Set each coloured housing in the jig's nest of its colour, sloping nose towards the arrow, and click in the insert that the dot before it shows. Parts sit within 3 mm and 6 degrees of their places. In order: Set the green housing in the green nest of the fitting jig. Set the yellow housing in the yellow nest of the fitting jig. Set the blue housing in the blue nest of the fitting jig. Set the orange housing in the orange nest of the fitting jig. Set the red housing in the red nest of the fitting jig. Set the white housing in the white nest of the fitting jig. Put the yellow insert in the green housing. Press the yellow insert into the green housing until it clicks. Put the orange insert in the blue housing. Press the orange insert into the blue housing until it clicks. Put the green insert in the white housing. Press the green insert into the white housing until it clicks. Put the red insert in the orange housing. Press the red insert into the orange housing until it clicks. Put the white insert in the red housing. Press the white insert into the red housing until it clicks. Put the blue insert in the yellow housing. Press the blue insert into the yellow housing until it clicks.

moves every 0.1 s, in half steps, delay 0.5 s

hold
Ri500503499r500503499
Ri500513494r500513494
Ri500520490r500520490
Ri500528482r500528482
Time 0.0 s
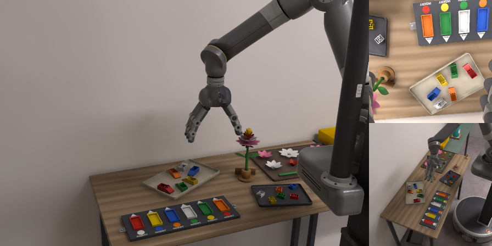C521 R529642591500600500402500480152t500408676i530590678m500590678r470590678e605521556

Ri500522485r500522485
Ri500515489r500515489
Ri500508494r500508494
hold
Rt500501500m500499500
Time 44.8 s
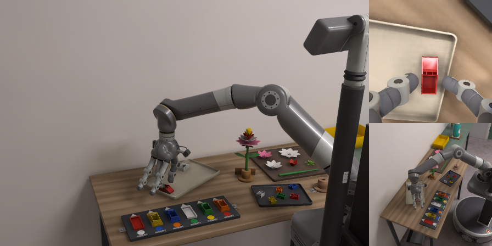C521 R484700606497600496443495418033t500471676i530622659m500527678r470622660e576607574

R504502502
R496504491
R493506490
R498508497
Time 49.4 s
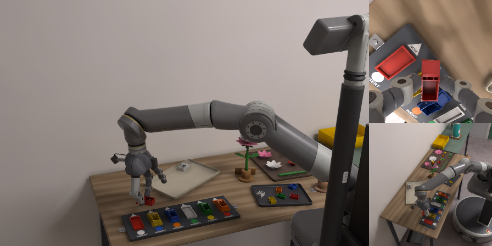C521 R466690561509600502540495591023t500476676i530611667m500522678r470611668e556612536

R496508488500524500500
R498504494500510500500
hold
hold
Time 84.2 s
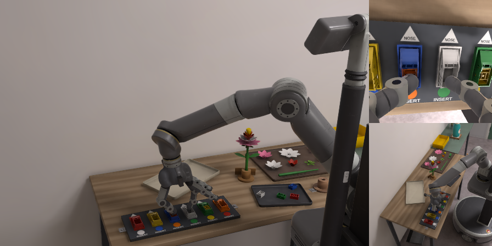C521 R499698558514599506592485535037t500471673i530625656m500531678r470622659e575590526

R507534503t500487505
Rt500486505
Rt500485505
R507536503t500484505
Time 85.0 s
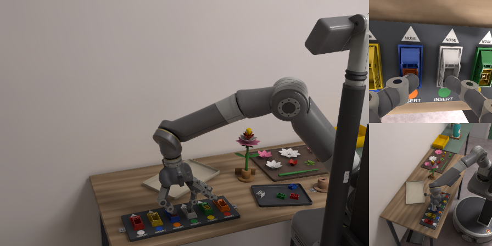C521 R499698558513599505592486535037t500471675i530625657m500531678r470622659e575590526

R507488503t500501500m500497499r500502498
R510468503503500493500t500506498i500498502m500492497r500500499
R522460507500496497500t500507498i500495504m500492497r500498502
R542468514500492500500i500492506m500492498r500496503
R569482527500488503500t500499501i500501498m500502502r500505495
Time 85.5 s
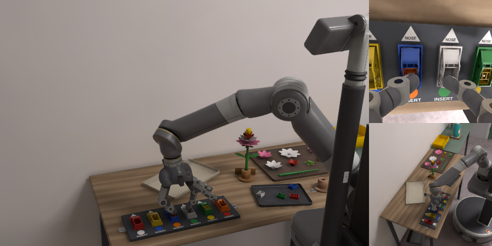C521 R499698558513599505593486535032t500472676i530625657m500527678r470622659e576590526

R593494534498482504500t500496501i500505496m500505502r500505496
R608498538498480504500m500506502r500505496
R615498541498478504500m500503501
R618500541498478504500r500505496
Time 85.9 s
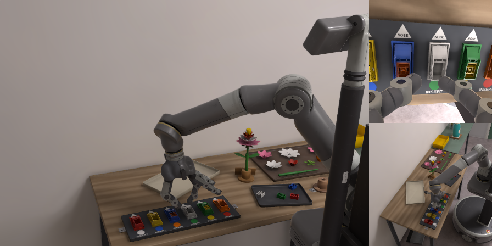C521 R503692559516599506592483537020t500476675i530621660m500520676r470619662e578588526

R619500543495478503500r500504496
R617500544495478503500
R617500544497480502500r500504496
R616500543497478502500r500503497
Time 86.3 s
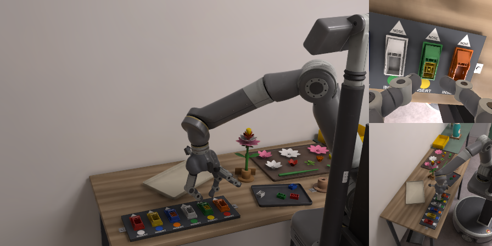C521 R524690567511599507586487549026t500474675i530625657m500524678r470620661e595578529

R616500543497478502500
R617508544497478502500
R615518544495480503500r500503497e563500499
R604530539496482501500e541502503
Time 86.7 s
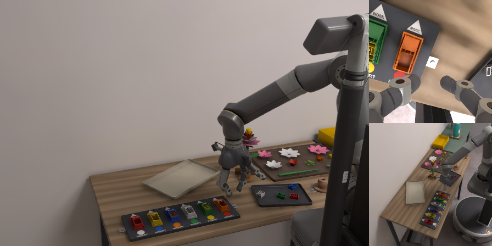C521 R550690577506600505576492564028t500474675i530625657m500524678r470621661e617570532

R589536532497484500500r500503497
R562532525497488500500r500503497
R536524516500494500500r500503497
R516512508502498499500r500503497
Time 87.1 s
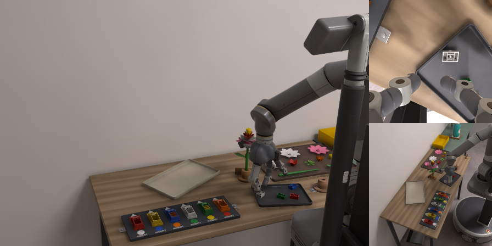C521 R577692586501600503564497577028t500474675i530625657m500524678r470620661e637568531

Rr500503497
hold
hold
R500500500
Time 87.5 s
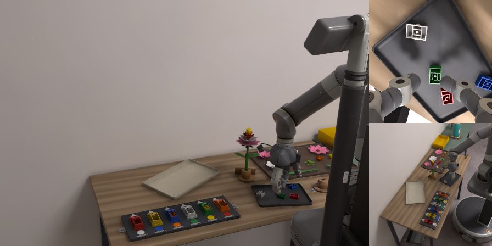C521 R594699593499600499555501583028t500474675i530625657m500524678r470618663e643569532

Rr500506495
R500508500
R500520500
R500526500r500505496
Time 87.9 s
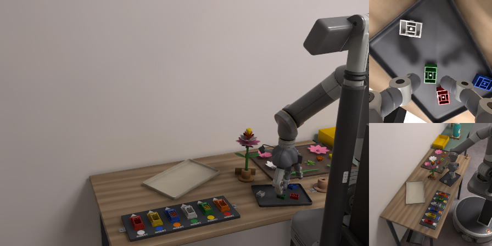C521 R595700593500600500555500584028t500474675i530625657m500524678r470616665e642569532

R500522500r500505496
R502514499r500505496
R500506500r500504496
Rr500503497
hold
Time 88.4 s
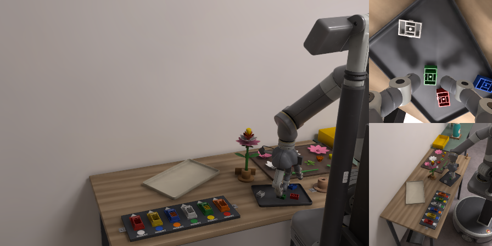C521 R595702593500600500555500584028t500474675i530625657m500524678r470618663e640569533

Rt500500501
hold
Rt500504500m500495500
Rt500505500
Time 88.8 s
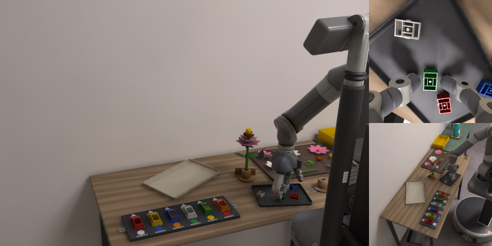C521 R595705593500600500555500584027t500473675i530625657m500524678r470622659e636569534

Rm500495500
Rt500505500m500496500
Rt500501500m500499500
Rt500502500i500498502m500496499r500497503
Ri500496503r500494505
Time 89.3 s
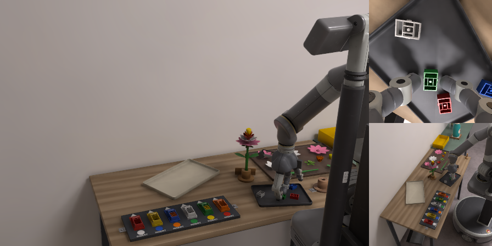C521 R595705593500600500555500584025t500475676i530625657m500522678r470624657e637569534

Rt500502499i500495504r500493506
Ri500496503r500496504
Rt500503499i500494505r500495504
Ri500494505r500497502
R502494499i500494504r500499500
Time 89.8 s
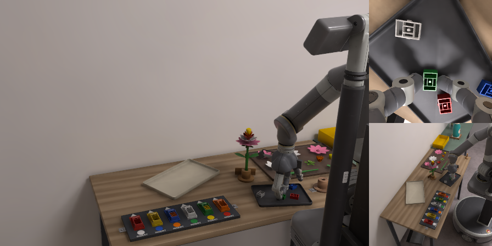C521 R595705593500600500555500584018t500478676i530624658m500519678r470624658e637569534

R502480499
R494462499
R485446496500502500500
R465444488502506499500
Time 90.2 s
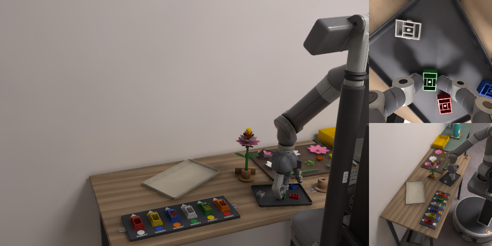C521 R595705593500600500555500584017t500478676i530618663m500518678r470616665e636569534

R439456477503512498500
R415474467503518498500
R396490461503522498500
R387498458506522498500
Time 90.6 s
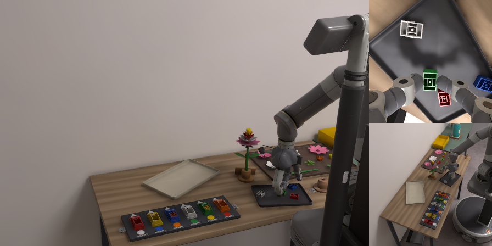C521 R594699593500600500555500583017t500478675i530613666m500518678r470612668e641569532

R385502456506522498500
R387500458504524499500
R387500458504524499500
R385502456504522499500e411514492
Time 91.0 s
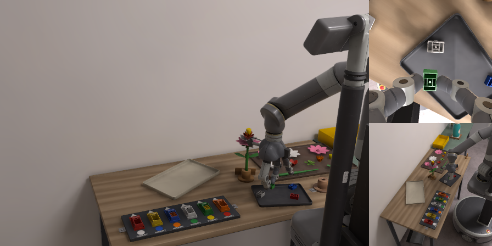C521 R579690587501600503564497577017t500478675i530613666m500518678r470612668e643569530

R385502456506522498500
R384502457506524498500
R386508461503524498500
R395514462503522498500
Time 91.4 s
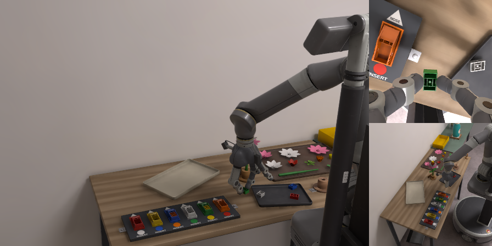C521 R553690578505600507577492563017t500478675i530613666m500518678r470612668e626569532

R406520464503518498500
R427518473503514500500
R452516485503508500500
R477508492501504502500
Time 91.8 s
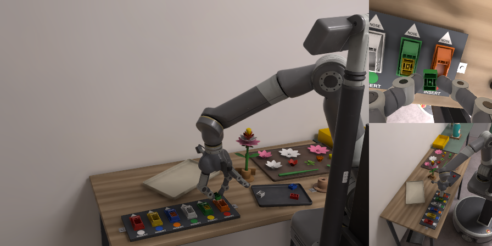C521 R527691568509599510587487548017t500478675i530613666m500518678r470612668e604574530

R490502497
hold
R501500502
hold
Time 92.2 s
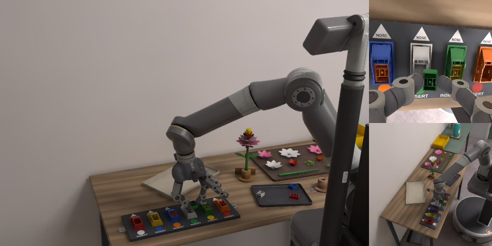C521 R508695561513598511592484535017t500478675i530613666m500518678r470612668e585583526

R501502502
R502506503
R502508503502502499500
R501508502
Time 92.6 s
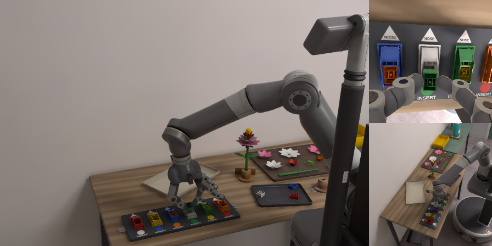C521 R506695560513599511593484534017t500478675i530613666m500518678r470612668e582585526

R499508498500500500500
R497504500
R497502500
R500504500
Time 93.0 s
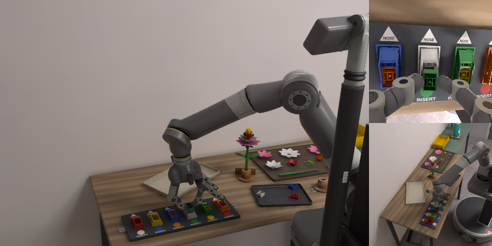C521 R506696560513599511593484534017t500478675i530613666m500518678r470612668e582585526

R502504499
R503502498
R503502498
R502504499
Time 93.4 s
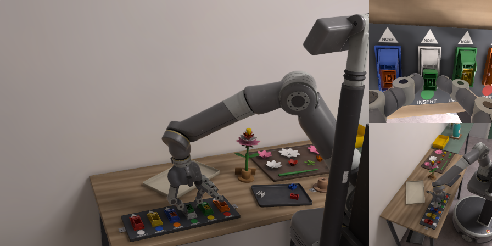C521 R506698560513598512593484534017t500478675i530613666m500518678r470612668e581585526

hold
hold
hold
Rt500501500m500498500r500503498
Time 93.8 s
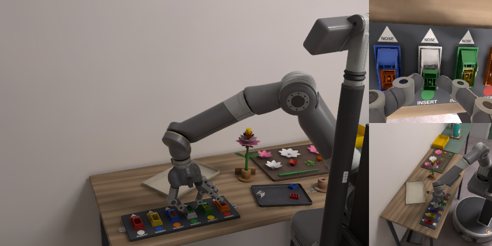C521 R506699560513598512593484534017t500478675i530613666m500518678r470612668e581586526

R500502500t500501500m500499500r500501500
Rt500498500m500501500
R500500500t500497500m500503500
R503498500t500495500m500504499r500498501
R503494500t500490500i500503498m500509499r500503498
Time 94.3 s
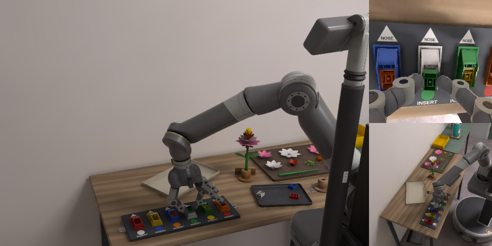C521 R506699560513598512593484534017t500478675i530613666m500518678r470612668e581586526

R507486503499500498500t500490500i500507495m500510500r500508494
R512480506496500498500i500509493r500511492
R526480513495500496500i500508494r500509493
R536486516494500495500i500506496r500506495
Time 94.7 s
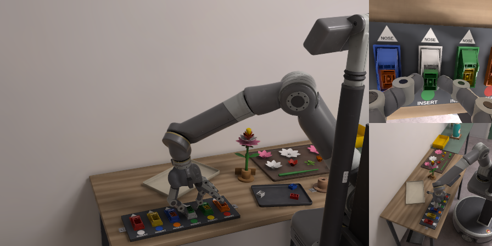C521 R506699560513598512593484534019t500477675i530613666m500520678r470612667e581586526

R529496514495500496500
R517506507496500498500i500501499r500502498
R508514501
R503518500i500502498r500501499
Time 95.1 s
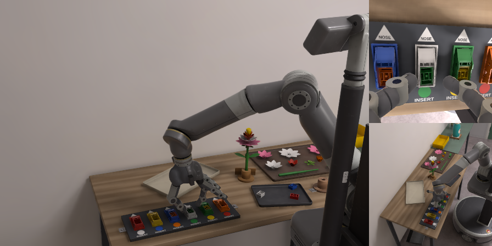C521 R508696561514598510593483534038t500468676i530618662m500529678r470618663e583585526

R501520502r500503497
R500522500
R501528502t500498501
R504532502
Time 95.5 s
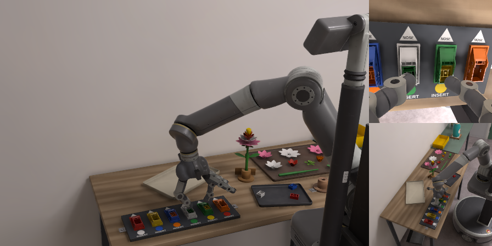C521 R514695563516598507592482535041t500466676i530623658m500531678r470624658e586583528

R507530503t500494503i500503497
Rt500492504
Rt500491505
R508528504t500490505
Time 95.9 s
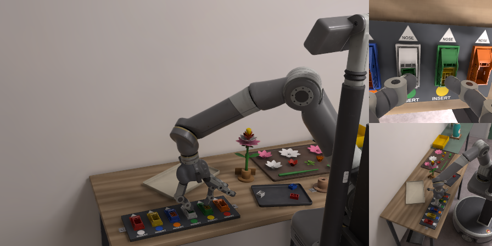C521 R514698563515599506592483535039t500469674i530622659m500531678r470622659e585583529

R508526504t500495504i500502498m500496500r500502498
R508516504t500499503m500495500
R508504504t500500502m500495500
R508484504t500501502i500503497m500496500r500503497
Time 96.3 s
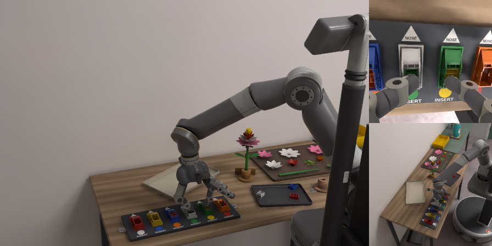C521 R513699563513599506593486535036t500472673i530622659m500531678r470622659e585583529

R510466503t500500501m500497499
R521460505500496497500t500505499i500501499m500490497r500501499
R538468512500490500500t500510497i500497502m500484495r500497502
R567484521498482501500t500502499i500504496m500499500r500504497
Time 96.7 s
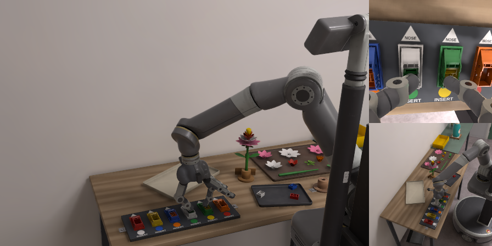C521 R514698563513599505593486535034t500471674i530622660m500528678r470622660e586583529

R591494528498476504500t500499501i500505496m500507503
R606498532496474505500i500505496m500510503r500504496
R613498535496472505500i500505496r500505496
R614500536498470504500i500503497r500505496
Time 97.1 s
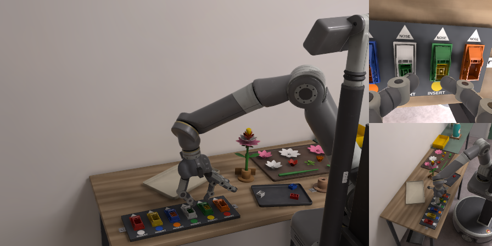C521 R516692564516599506592483536028t500472676i530621661m500523677r470621661e589581529

R616500535497470502500i500503497r500505496
R616500535497472502500i500503497r500504496
R614500536495472503500i500504496
R614498536495470503500
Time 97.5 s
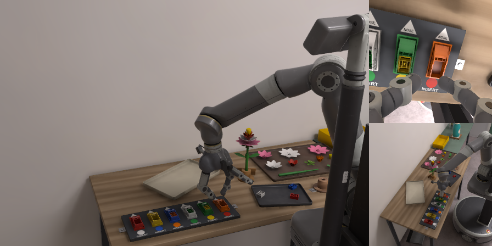C521 R535690570511599507585487551025t500474675i530621660m500523678r470621661e606573531

R614500536497470502500r500504496e589504493
R614510536496472501500r500503497e578506496
R612520536496472501500
R602528533496474501500
